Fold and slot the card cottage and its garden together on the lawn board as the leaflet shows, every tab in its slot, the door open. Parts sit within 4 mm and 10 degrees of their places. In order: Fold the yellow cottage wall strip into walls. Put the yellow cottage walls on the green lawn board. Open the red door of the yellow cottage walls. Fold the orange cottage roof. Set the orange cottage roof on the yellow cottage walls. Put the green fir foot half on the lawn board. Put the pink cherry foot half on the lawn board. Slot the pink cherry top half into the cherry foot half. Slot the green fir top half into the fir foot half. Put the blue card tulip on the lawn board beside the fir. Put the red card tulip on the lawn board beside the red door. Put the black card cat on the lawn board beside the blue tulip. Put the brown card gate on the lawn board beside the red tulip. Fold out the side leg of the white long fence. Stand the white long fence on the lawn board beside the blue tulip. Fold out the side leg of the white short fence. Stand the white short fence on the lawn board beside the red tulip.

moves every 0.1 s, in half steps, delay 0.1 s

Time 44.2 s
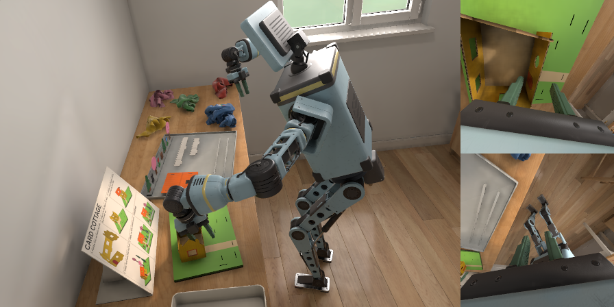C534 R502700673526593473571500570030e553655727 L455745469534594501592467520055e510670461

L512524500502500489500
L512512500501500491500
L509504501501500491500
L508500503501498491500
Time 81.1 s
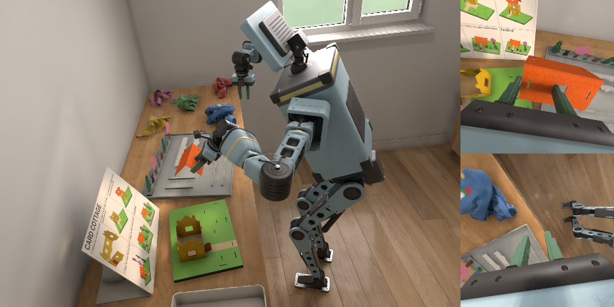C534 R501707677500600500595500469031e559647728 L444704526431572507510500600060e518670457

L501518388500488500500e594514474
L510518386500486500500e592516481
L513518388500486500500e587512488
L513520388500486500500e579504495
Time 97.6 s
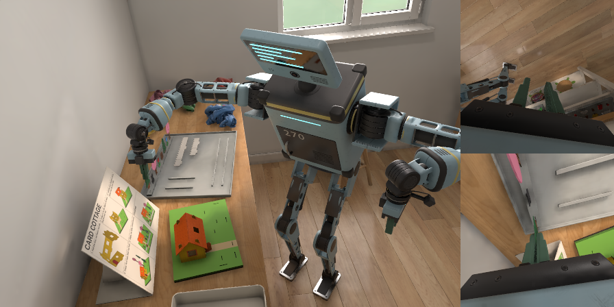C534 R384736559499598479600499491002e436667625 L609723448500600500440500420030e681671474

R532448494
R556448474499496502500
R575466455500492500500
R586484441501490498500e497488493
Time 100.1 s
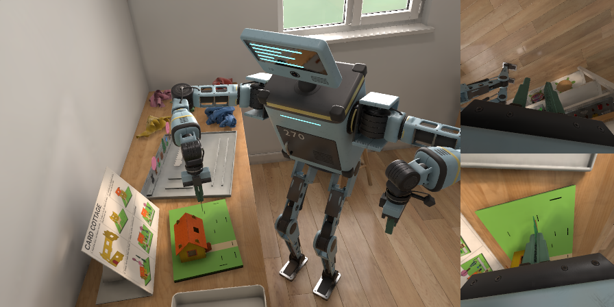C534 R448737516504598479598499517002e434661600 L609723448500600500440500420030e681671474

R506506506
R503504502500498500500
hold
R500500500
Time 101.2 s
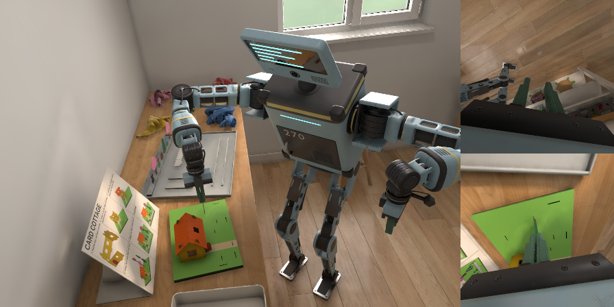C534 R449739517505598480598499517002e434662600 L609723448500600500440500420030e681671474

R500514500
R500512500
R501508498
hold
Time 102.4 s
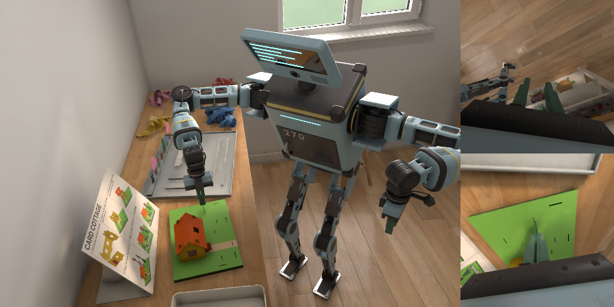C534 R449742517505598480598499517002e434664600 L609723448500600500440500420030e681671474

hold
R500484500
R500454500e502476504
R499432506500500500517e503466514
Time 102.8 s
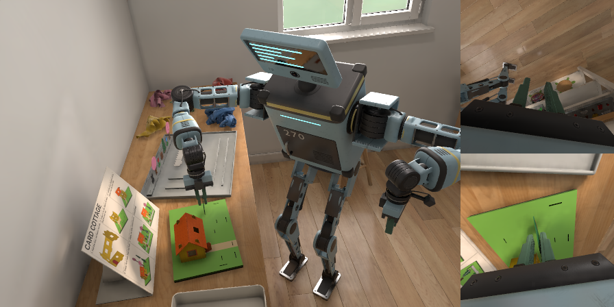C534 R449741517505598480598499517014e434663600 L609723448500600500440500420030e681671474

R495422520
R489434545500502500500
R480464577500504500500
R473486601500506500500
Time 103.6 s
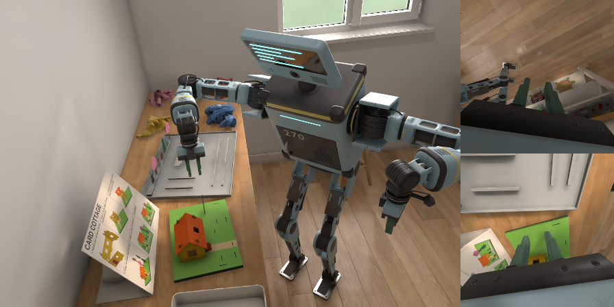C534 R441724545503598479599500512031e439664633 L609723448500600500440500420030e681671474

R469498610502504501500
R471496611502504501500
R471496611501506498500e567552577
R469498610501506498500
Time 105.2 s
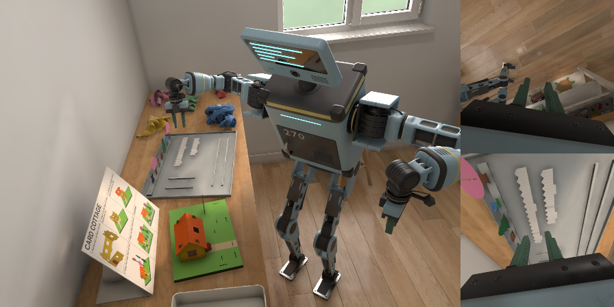C534 R416720643499598479600500496031e486683681 L609723448500600500440500420030e681670474

R472496598500506500500e498470503
R477498580e493474500
R482498555502502501500
R490500531502502501500
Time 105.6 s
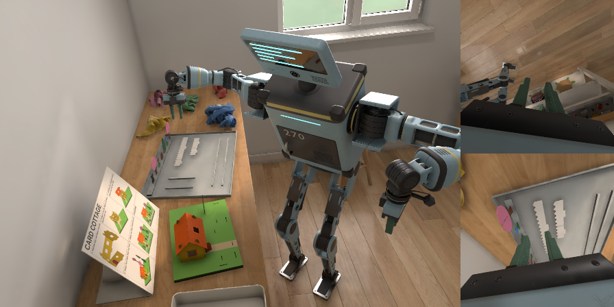C534 R410720664499598478600500492031e486679681 L609723448500600500440500420030e681671474

hold
R499500502
hold
hold
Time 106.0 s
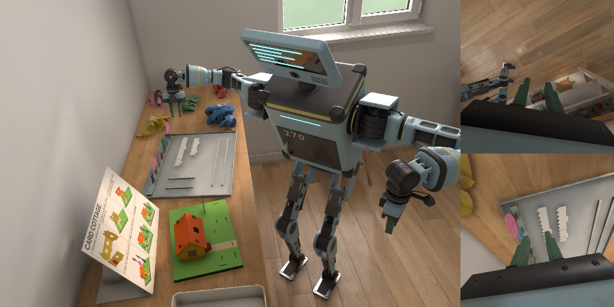C534 R409720668498598479600500491031e486678681 L609723448500600500440500420030e681671474

hold
R473504502
R443508505
R429512505
R431518504502498501500
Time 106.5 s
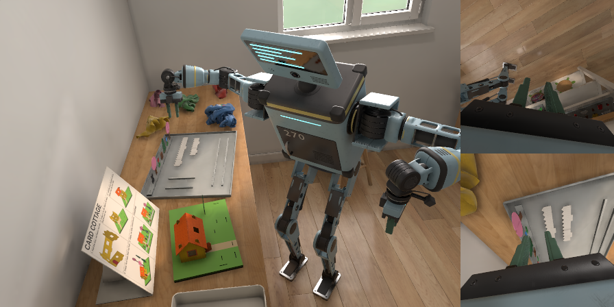C534 R401721669498598479600500491031e476676677 L609723448500600500440500420030e681671474

R453532504502498501500e453504473
R476544504
R491554504
R497558501
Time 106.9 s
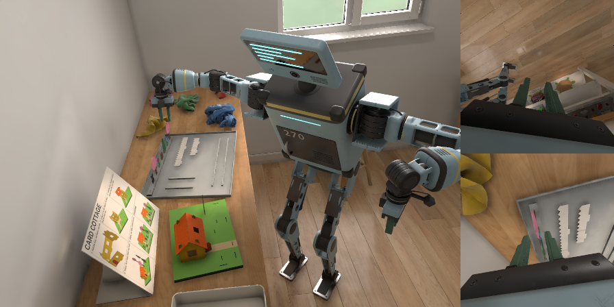C534 R392727670499598479600500492031e470677673 L609723448500600500440500420030e681671474

R500548500
R500536500
R500520500
hold
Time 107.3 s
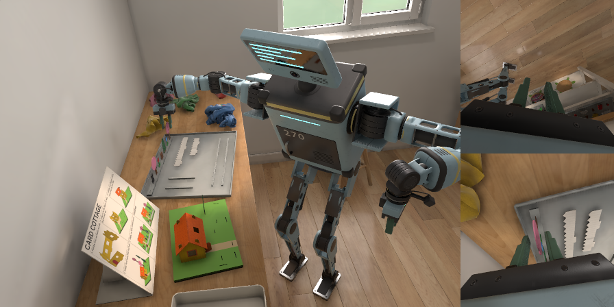C534 R392738670498598480600500492031e469679672 L609723448500600500440500420030e681671474

hold
R500500500500500500469
hold
hold
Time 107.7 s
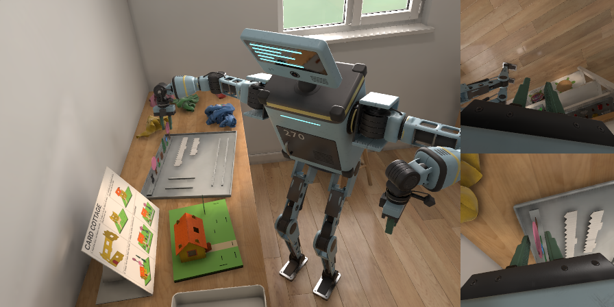C534 R392739670498598480600500492023e469679672 L609723448500600500440500420030e681671474

hold
hold
hold
hold
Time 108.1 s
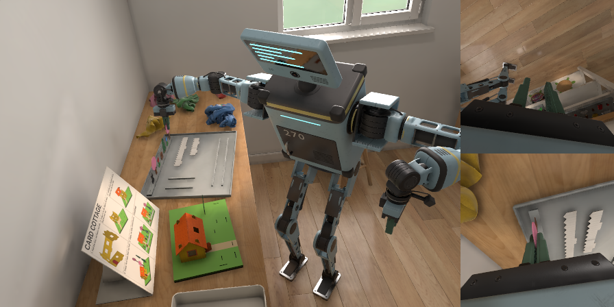C534 R392739670499598479600500492002e469679672 L609723448500600500440500420030e681671474

R499496502
R500492500
R498490499500496500500
R498492499
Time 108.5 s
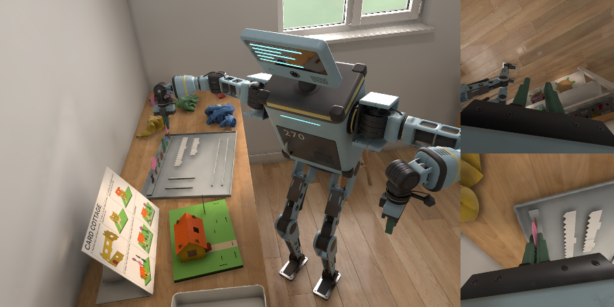C534 R392738670498598479600500493002e469678672 L609723448500600500440500420030e681671474

Re501508498
R502498501502504501500
R502498501500508500500
R500498500500506500500
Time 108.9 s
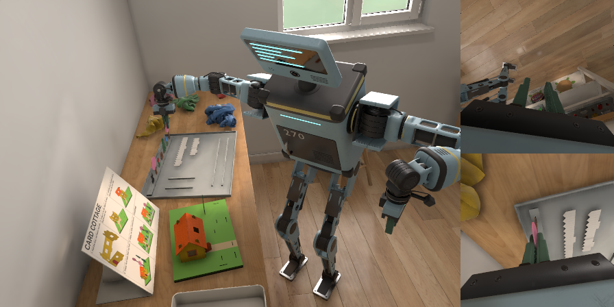C534 R392737670498598480600500492002e469679672 L609723448500600500440500420030e681670474

R500496500
R500490500500496500500
R500482500
R500476500
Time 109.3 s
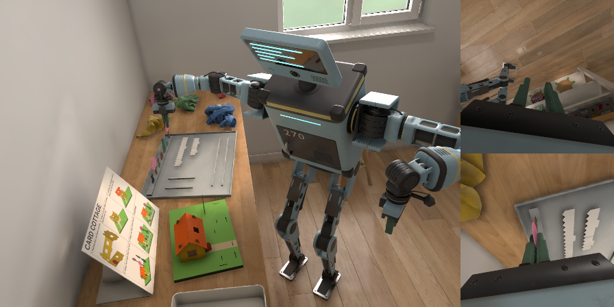C534 R392735670498598480600500492002e469679672 L609723448500600500440500420030e681670474

R500484500
R500494500
hold
hold
hold
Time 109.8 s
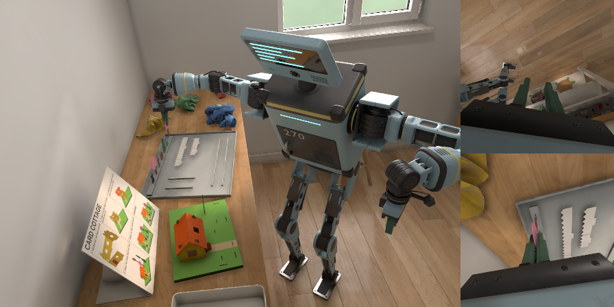C534 R392732670498598480600500492002e469678672 L609723448500600500440500420030e681670474

R515474498
R528448489
R532446459500498500500
R529460424500496500500e525504513
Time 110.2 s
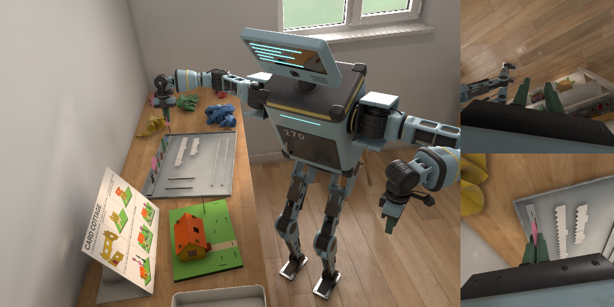C534 R397724666498598480600500493002e474676676 L609723448500600500440500420030e681670474

R525472398498496499500e513508506
R521480386498494499500e497506498
R522484382498494499500
R521486379498494499500
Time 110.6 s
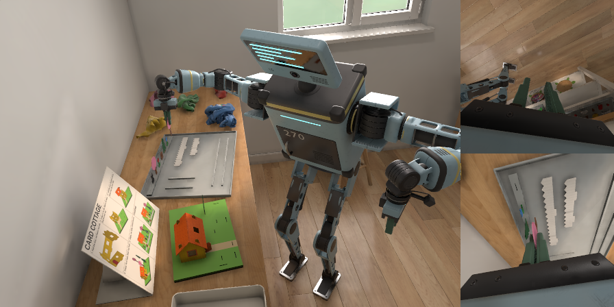C534 R402719642499598480600501497002e475677676 L609723448500600500440500420030e681671474

R523486380498494499500
R521484379e466496479
R522484382498496499500e460498473
R522484382500494500500e455492467
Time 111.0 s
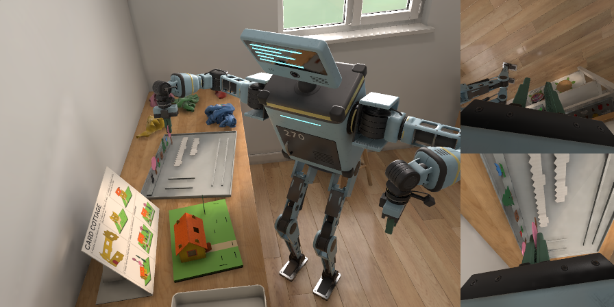C534 R407715616500598480600500500002e468676671 L609723448500600500440500420030e681671474

R522486382500494500500e450486462
R522488382500494500500e446486455
R521492383498494499500
R521498383498494499500
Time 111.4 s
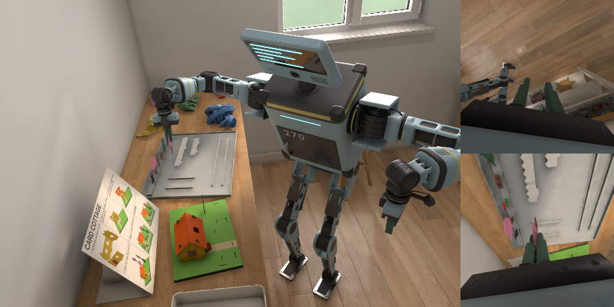C534 R411713590501598480600500505002e456672661 L609723448500600500440500420030e681671474

R520502381497494501500
R522506382499494502500
R522510382500496500500
R522512382500496500500
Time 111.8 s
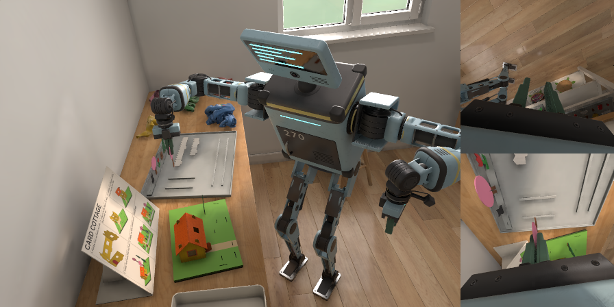C534 R415714567501598480600500508002e447670650 L609723448500600500440500420030e681671474

R521514383500494500500e457486410
R521512383497494501500e463482404
R522512382497494501500
R522512382
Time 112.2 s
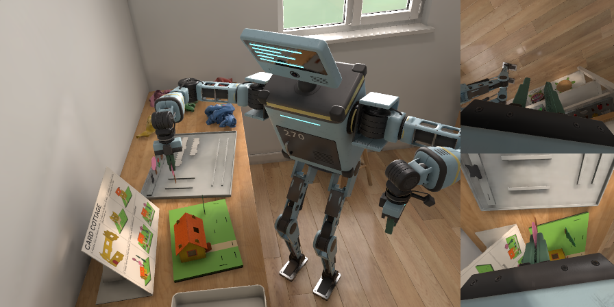C534 R420717541503598480599500512002e437666629 L609723448500600500440500420030e681671474

R521512383499496502500
R520514385499494502500
R519518397500494500500
R516524413498496499500
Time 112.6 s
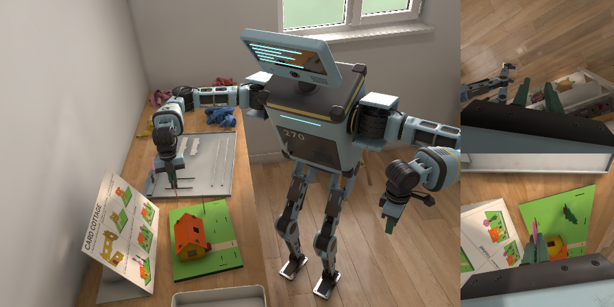C534 R425720513503598480599500517002e434666600 L609723448500600500440500420030e681671474

R509538444497498501500
R503550476
R501550494e501514491
R500542500
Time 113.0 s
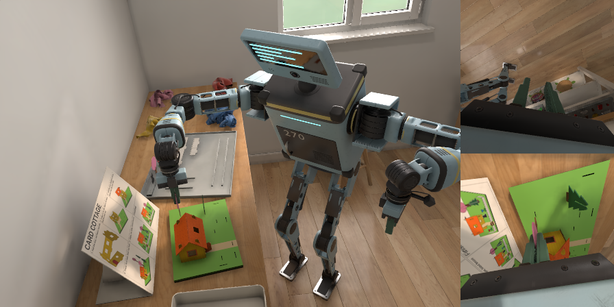C534 R426729505503598480598500518002e434669593 L609723448500600500440500420030e681671474

R499524502
R499510502
hold
hold
hold
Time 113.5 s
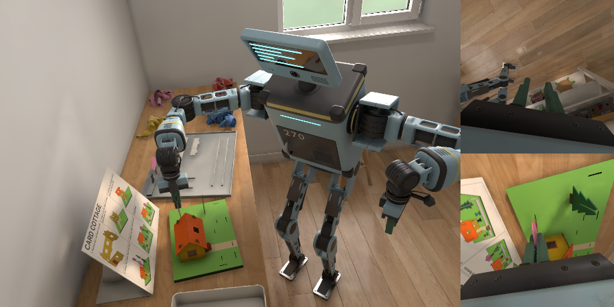C534 R426733505503598479598500517002e434670592 L609723448500600500440500420030e681671474

R500502500
R500506500
R499512502501500498500
R497514501
R498514499
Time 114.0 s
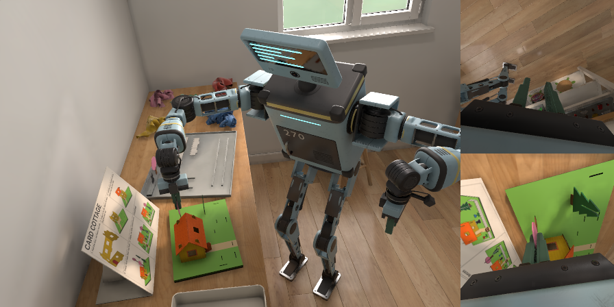C534 R426735505504598480598500517002e434671592 L609723448500600500440500420030e681671474

R500514500
R502514501
R500512500
R500510500
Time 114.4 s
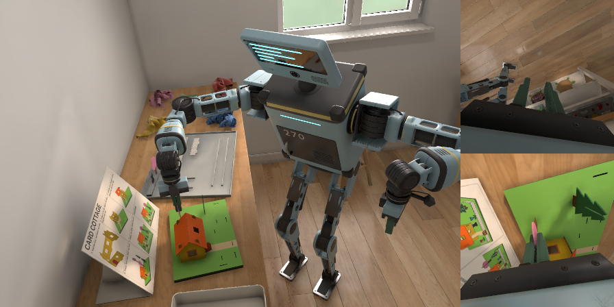C534 R426738505504598480598500517002e434672592 L609723448500600500440500420030e681671474

R500508500
hold
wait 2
R500504500500500500514
R500504500500500500512
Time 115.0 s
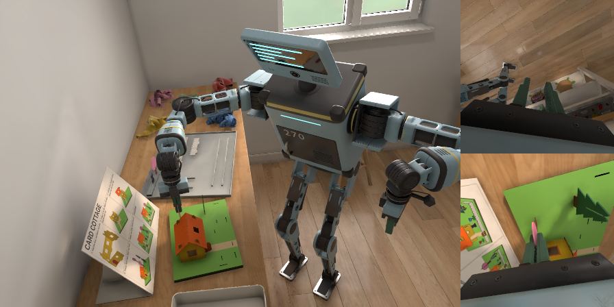C534 R426739505504598480598500517002e434673591 L609723448500600500440500420030e681671474

hold
hold
R500484500
R500456500
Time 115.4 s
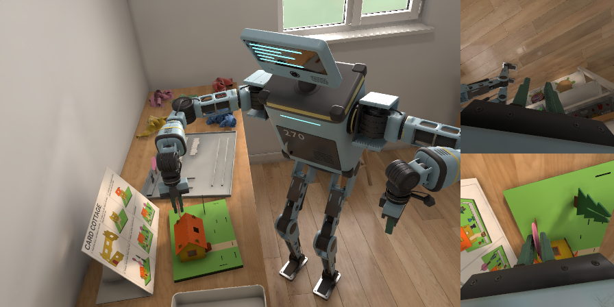C534 R426739505504598480598500517014e434673591 L609723448500600500440500420030e681671474

R499432506500500500516
R496420518
R489434545500504500500
R479466576500506500500
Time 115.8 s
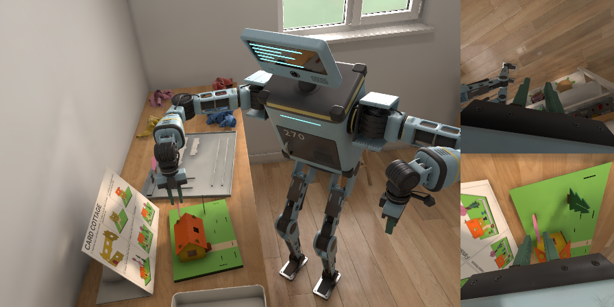C534 R426726507504598480598500517029e434668594 L609723448500600500440500420030e681671474

R472490598500508500500e499494596
R469498608501510498500e505494598
R469500610501510498500
R469500608500508500500
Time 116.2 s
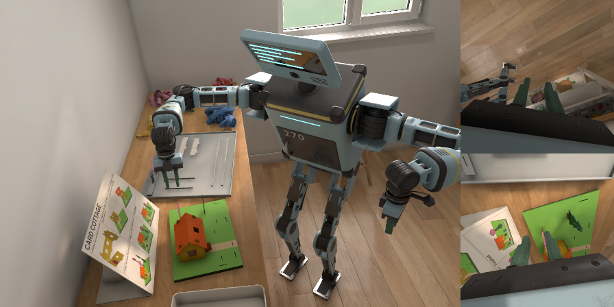C534 R420722527503598479599500511030e434666613 L609723448500600500440500420030e681671474

R470504609500508500500
R468500609500508500500
R469500610502508501500
R470500609502510501500
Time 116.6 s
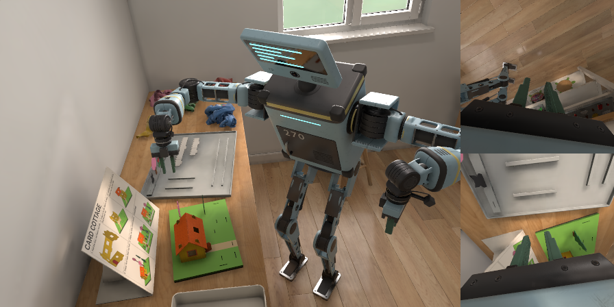C534 R412722554501598479600500504030e441669639 L609723448500600500440500420030e681671474

R470500609501510498500
R468500609501510498500
R470502606500508500500
R473500596500508500500
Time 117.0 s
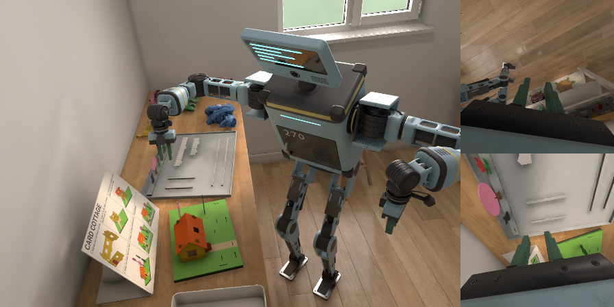C534 R407722575499598479600500497030e448670651 L609723448500600500440500420030e681671474

R478500578500506500500e528510538
R483500553502504501500e520510524
R491500530e510504514
R497500512500502500500e503500507
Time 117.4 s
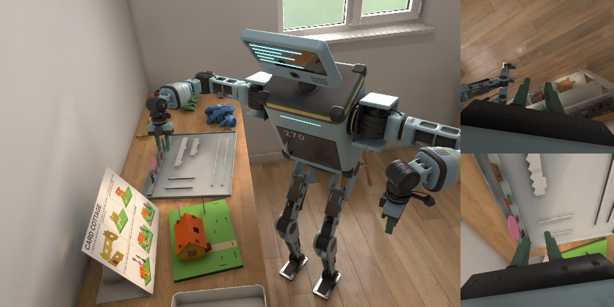C534 R402722592498598479600500493030e455672660 L609723448500600500440500420030e681671474

Re500502500
hold
hold
R498498499
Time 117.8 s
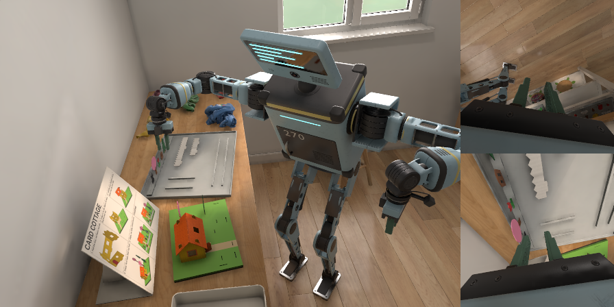C534 R402722594498598479600500492030e456672661 L609723448500600500440500420030e681671474

hold
hold
hold
R473504502
R447508505
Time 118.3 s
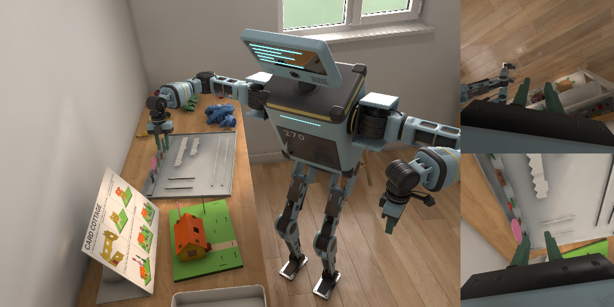C534 R401722594498598479600500492030e455672661 L609723448500600500440500420030e681671474

R436514505
R439522504
R458534502500500500500
R480544502
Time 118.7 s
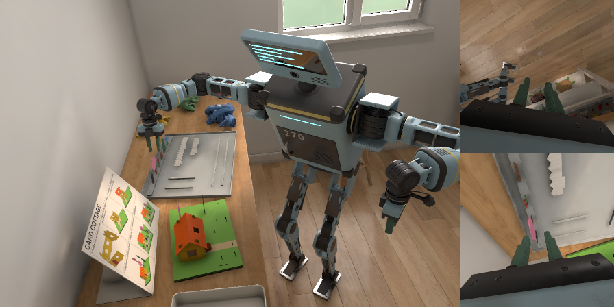C534 R388726595499598479600500492030e449671653 L609723448500600500440500420030e681671474

R493554500500500500500
R498556499
R500548500
R500536500
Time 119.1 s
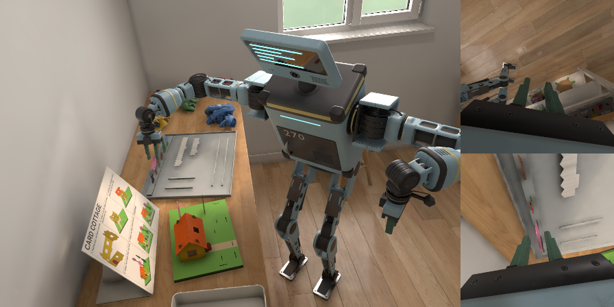C534 R386736595499598479600499492030e448672651 L609723448500600500440500420030e681671474

R502520501
hold
hold
R501498498500500500470
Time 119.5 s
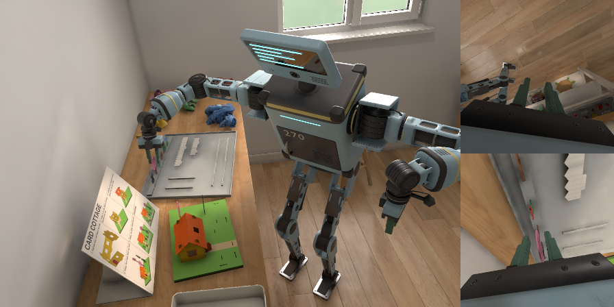C534 R386741595499598479600500492030e448672651 L609723448500600500440500420030e681671474

hold
R500500500
hold
hold
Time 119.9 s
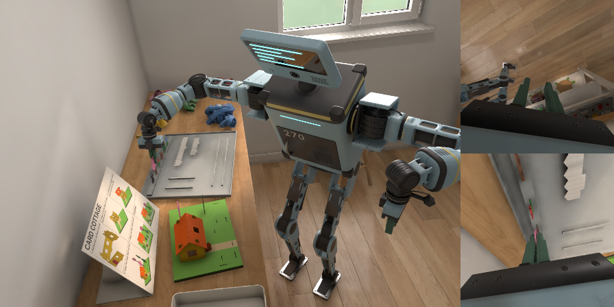C534 R386740595499598479600500492001e448672651 L609723448500600500440500420030e681671474

R500496500
R498492499
R498492499500496500500
R497494501499494502500
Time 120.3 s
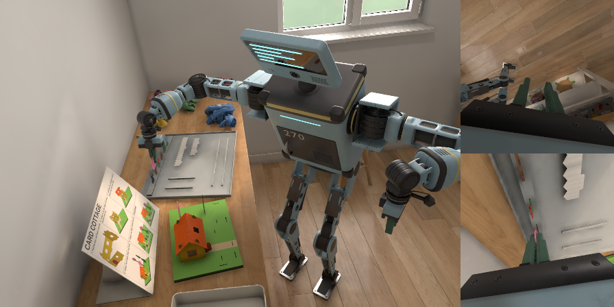C534 R386740595499598479600499493001e448672651 L609723448500600500440500420030e681671474

R499494502499498502500
R500494500499504502500
R501492498500506500500
R500494500500506500500
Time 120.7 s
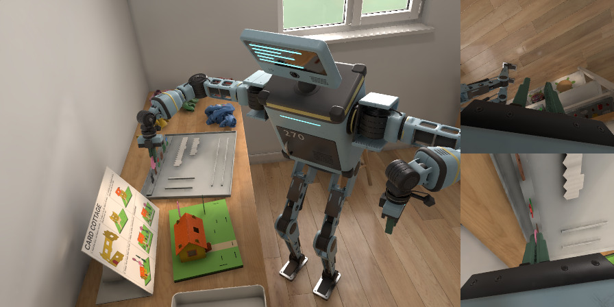C534 R386739595499598479600500492001e448672651 L609723448500600500440500420030e681671474

R500496500500500500500
R500492500500496500500
R500482500500496500500
R499476502
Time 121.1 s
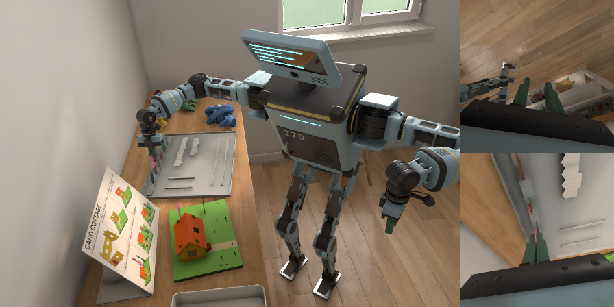C534 R386737595499598479600499492001e448672651 L609723448500600500440500420030e681671474

R499484502
R500494500
hold
hold
hold
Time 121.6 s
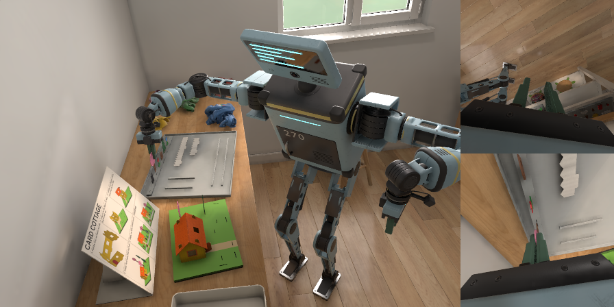C534 R386734595499598479600500493001e448671652 L609723448500600500440500420030e681671474

R514472500
R529446492500496500500
R537436464502480501500
R539440433503462502500
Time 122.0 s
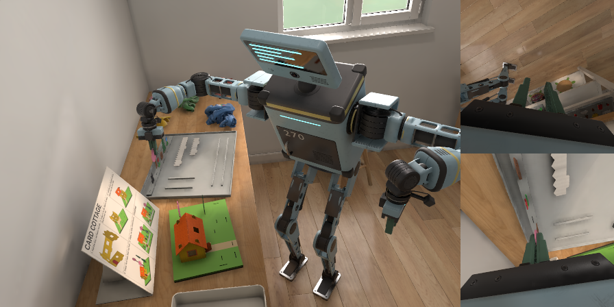C534 R391725592500598479600500499001e449671653 L609723449500600500440500420030e681671474

R540446409506448501500
R537452398506442501500
R537454396506440501500e458480427
R538454397506438501500e461474422
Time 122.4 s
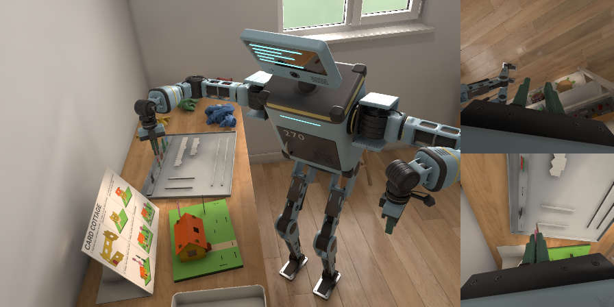C534 R400714571506599484592501540001e442668640 L609723448500600500440500420030e681670474

R537456396503438502500e467474416
R538464397503440499500e472478412
R538470394501438498500
R539482392501436498500
